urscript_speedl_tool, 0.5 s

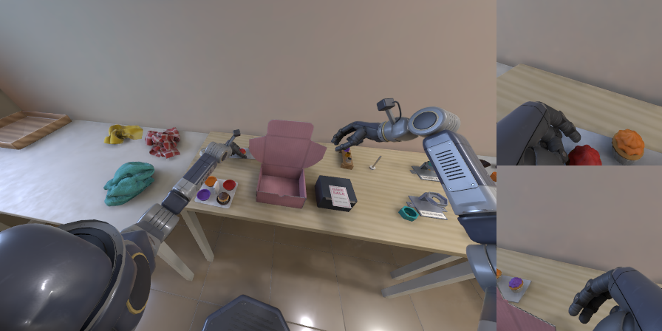R 320 363 476, -56 82 10, 18 0 98, 26, tips 15 26 124, 23 67 125, 6 67 125, -10 40 66, -21 39 59. L -36 546 653, 61 73 31, 45 0 -89, 39, tips 15 -9 125, 15 -84 125, 6 -44 75, -10 -40 66, -22 -39 60. Base. Camera 578, 0 70 71, 100 0 0

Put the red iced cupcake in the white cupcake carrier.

speedl(in_tool([0.000, 0.000, 0.000, 0.00, 0.00, 0.00]), a=5) # right
rq_move(186) # right
set_thumb([0.000, 0.000, 0.000]) # right
set_index([0.000, 0.000, 0.000]) # right
set_middle([0.000, 0.000, 0.000]) # right
set_ring([0.000, 0.000, 0.000]) # right
set_little([0.000, 0.000, 0.000]) # right
speedl(in_tool([0.000, 0.000, 0.000, 0.00, 0.00, 0.00]), a=5) # left
rq_move(203) # left
set_thumb([0.000, -0.029, 0.000]) # left
set_index([0.000, 0.026, 0.000]) # left
set_middle([0.000, 0.000, 0.000]) # left
set_ring([0.000, 0.000, 0.000]) # left
set_little([0.000, 0.000, 0.000]) # left
set_base([0.000, 0.000, 0.000])
